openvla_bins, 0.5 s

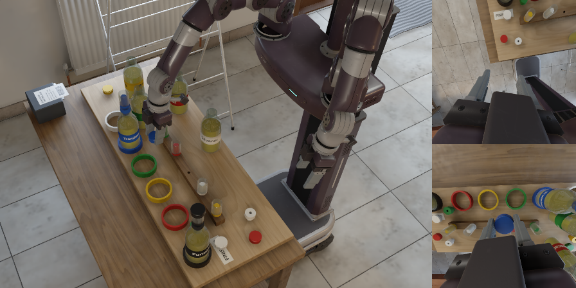R -197 -26 1635, -17 71 68, -62 -61 49, 40. L 252 85 1426, -24 64 73, -17 -77 62, 60. Base. Camera 1478, 4 -64 -77

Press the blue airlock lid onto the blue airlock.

81 46 119 127 138 141 83 128 128 128 128 128 128 163 128 128 128
